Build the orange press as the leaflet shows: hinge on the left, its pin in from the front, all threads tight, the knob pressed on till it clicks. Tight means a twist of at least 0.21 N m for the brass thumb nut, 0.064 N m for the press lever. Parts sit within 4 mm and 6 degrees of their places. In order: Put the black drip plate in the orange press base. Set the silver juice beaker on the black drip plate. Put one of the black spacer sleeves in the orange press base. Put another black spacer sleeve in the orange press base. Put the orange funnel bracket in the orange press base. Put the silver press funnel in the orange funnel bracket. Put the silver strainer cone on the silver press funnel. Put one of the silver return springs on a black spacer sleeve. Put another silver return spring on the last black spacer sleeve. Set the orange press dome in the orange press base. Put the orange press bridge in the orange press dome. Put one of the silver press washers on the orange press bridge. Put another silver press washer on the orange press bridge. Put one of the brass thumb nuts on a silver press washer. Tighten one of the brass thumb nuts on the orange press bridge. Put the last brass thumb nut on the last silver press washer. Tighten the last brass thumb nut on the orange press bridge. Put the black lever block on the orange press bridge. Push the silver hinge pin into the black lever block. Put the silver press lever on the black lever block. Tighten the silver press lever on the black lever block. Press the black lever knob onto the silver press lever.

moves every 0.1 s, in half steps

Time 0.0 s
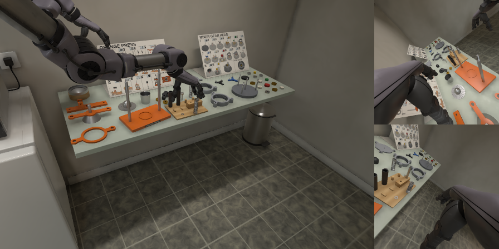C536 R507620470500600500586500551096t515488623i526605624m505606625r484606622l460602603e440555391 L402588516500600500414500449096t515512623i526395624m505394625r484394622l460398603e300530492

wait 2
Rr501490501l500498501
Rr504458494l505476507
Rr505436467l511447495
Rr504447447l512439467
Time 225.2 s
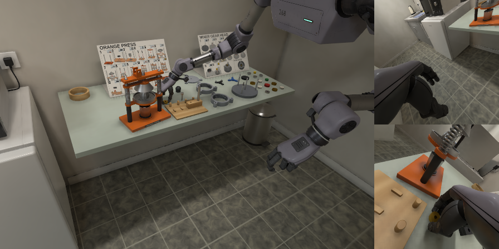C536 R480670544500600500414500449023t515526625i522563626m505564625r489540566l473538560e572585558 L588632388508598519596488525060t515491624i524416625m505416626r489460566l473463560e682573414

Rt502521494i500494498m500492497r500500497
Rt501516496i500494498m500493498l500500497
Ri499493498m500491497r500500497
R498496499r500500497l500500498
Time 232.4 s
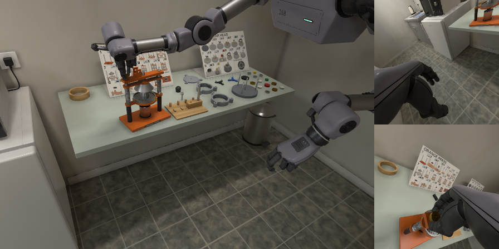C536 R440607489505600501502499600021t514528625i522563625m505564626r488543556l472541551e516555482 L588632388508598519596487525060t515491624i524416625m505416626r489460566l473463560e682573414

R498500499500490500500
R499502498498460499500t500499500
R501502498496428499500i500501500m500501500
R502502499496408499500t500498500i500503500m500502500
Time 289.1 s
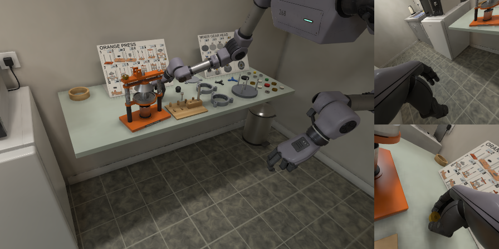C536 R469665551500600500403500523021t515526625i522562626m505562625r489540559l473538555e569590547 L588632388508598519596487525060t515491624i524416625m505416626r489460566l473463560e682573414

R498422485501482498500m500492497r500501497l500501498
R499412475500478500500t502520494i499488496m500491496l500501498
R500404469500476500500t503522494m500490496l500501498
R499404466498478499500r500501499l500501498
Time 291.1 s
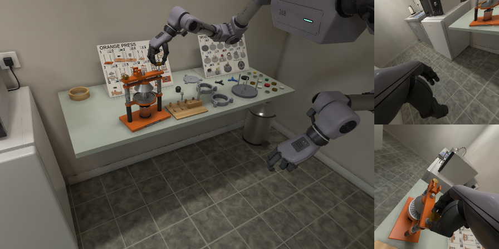C536 R474602517499600500409499458020t515527624i522562626m505562625r488542556l472540551e564576568 L588632388508598519596488525060t515491624i524416625m505416626r489460566l473463560e682573414

R501504498496500499500
R501506498
R500506500496500501500
R498508499
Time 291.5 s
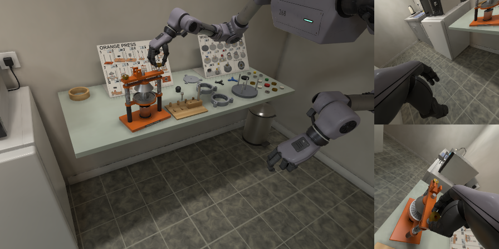C536 R474604517499600497409498458020t514527624i522562626m505562625r488542556l472540551e565576569 L588632388508598519596487525060t515491624i524416625m505416626r489460566l473463560e682573414

R500510500
R501510498
R500512500
R499514502
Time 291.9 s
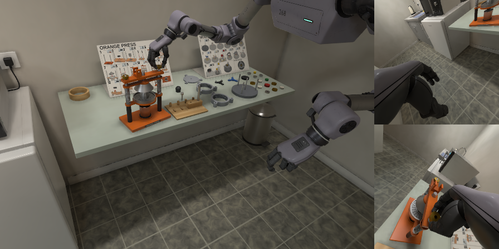C536 R474606517499600497409498458020t514527624i522562626m505562625r488542556l472540551e566577568 L588632388508598519596487525060t515491624i524416625m505416626r489460566l473463560e682573414

R500512500
R500506500
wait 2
Rt503521494m500491496r500501500l500501500
R500504500500508500500
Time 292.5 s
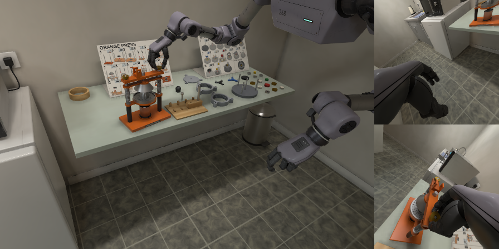C536 R474607517499600497409498458020t515527624i522561626m505562625r488542556l472540551e566578567 L588632388508598519596488525060t515491624i524416625m505416626r489460566l473463560e682573414

R498504499500540500500
R498504499500574500500t503520495i499489497m500492497
R498502499500590500500
R499502502502594501500t503520494i499490497
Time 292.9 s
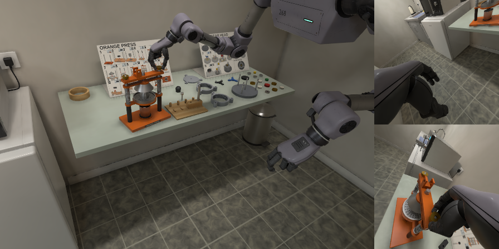C536 R474607517498600497400498501020t515526625i522561626m505561625r488543556l472541551e570590547 L588632388508598519596487525060t515491624i524416625m505416626r489460566l473463560e682573414

R499504502502596501500t503520494
R500504500502596499500m500493497
R500502500502596499500
R500502500502594499500
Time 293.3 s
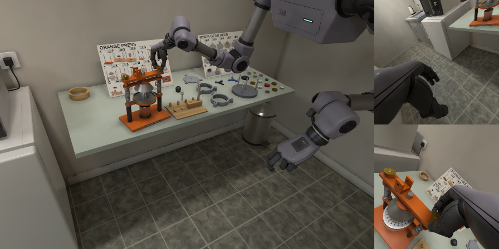C536 R474607517496600499424498565020t515526625i522561626m505561625r488543556l472541551e566596517 L588632388508598519596488525060t515491624i524416625m505416626r489460566l473463560e682573414

R500502500502594501500
R500502500502588501500
R500502500502556499500
R500502500501522498500
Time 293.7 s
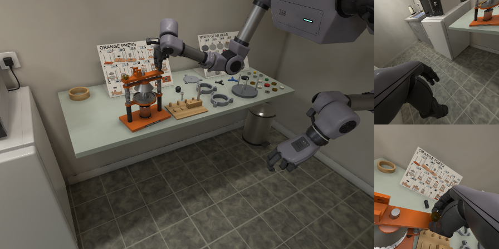C536 R474607517497600502472497596020t514526624i522561626m505562625r488543556l472541551e556593506 L588632388508598519596488525060t515491624i524416625m505416626r489460566l473463560e682573414

hold
hold
Rt503514497i499493498m500494498
R500502500500498500500t501505499i500498499m500498499
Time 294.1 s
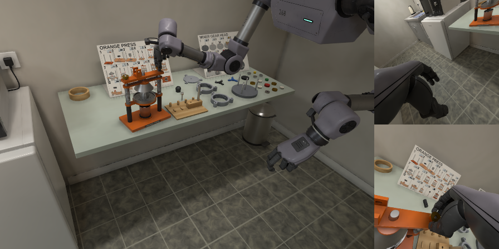C536 R474607517497600502473498596020t514526624i522561626m505562625r488543556l472541551e555592506 L588632388508598519596488525060t515491624i524416625m505416626r489460566l473463560e682573414

Rt500499500i500501500m500501500
R500502500500490500500
R500504500502454499500t500499500i500501500m500501500
R500502500502416499500i500501500m500501500
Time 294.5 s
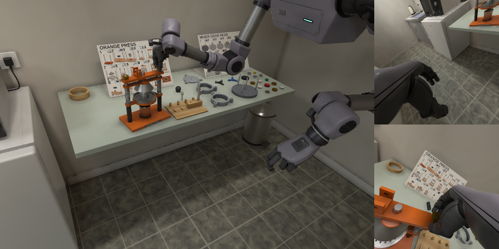C536 R473607517497600502459497591024t515524625i522563626m505564625r488543556l472541551e558594508 L588632388508598519596488525060t515491624i524416625m505416626r489460566l473463560e682573413

R502500501502396499500t500498500i500503500m500503500
R500500500502392499500t500495500i501508500m500507500r500499503l500499502
R501498498502392501500t500496500i501509499r500499505l501498505
R500498500502392501500t500498500i501506499r500499505l501497506
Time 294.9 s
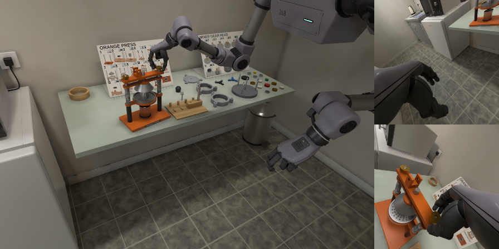C536 R474608517497600502404497527036t514520625i523571626m505570625r488542560l473539554e569595526 L588632388508598520596487525060t515491624i524416625m505416626r489460566l473463560e683573413

R500498500502390499500t500501500i500501500r500499505l500498505
R500498500502390499500t501503500i500499500r500499505l500499504
R502498499501390498500r500498504
R504498499501392498500
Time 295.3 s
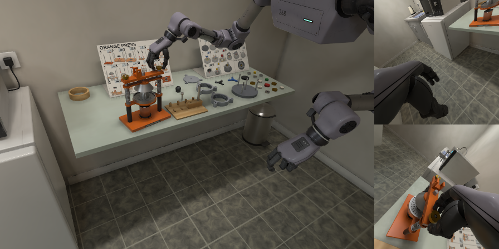C536 R474608517497600504414499449033t515523625i523571625m505571625r489540565l473537559e567582562 L588632389508598520596487525060t515491624i524416625m505416626r489460566l473463560e683573413

R502498499499394498500t500501500r500499501
R500498500501392496500
R498498501501394496500
R498498499501390498500
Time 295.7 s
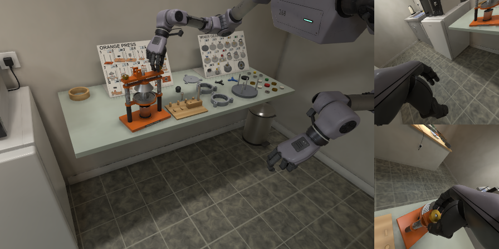C536 R474608517497600503477502403033t515523625i523571625m505571625r489540566l473537559e554568572 L588632388508598519596488525060t515491624i524416625m505416626r489460566l473463560e683573414

R500496500501392498500
R500496500501396496500
R499496498500420494500
R497494497498452491500
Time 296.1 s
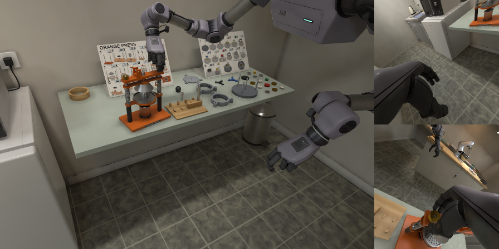C536 R474607517497600500540501408033t515523625i523571625m505571625r489540566l473537559e540573557 L588632388508598519596488525060t515491624i524416625m505416626r489460566l473463560e682573414

R500496500500476494500
hold
R500500500501500498500
hold
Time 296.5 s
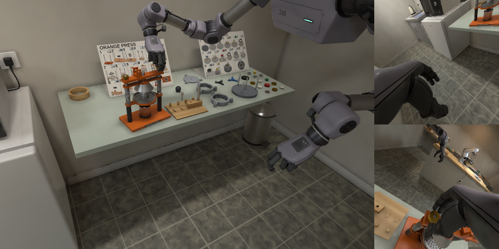C536 R474607517500600500546500411033t515523625i523571625m505571625r489540566l473537559e537573553 L588632388508598519596487525060t515491624i524416625m505416626r489460566l473463560e682573414

hold
Rt500502500i500498500m500498500
R499500502500502500500t500506500i499495500m500495500
Rm500495500
R500500500500504500500t500505500i499495500m500495500
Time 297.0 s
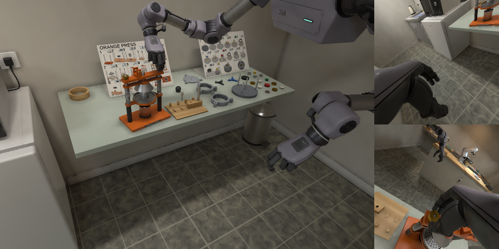C536 R474607517500600500545500411025t515527625i522567626m505567625r489540566l473537559e537573553 L588632388508598519596488525060t515491624i524416625m505416626r489460566l473463560e682573414

Rt500500499i500499500m500495500
R502500501500502500500m500495500
R500500500500502500500m500495500
R500500500500510500500t501505499i500496499m500499499
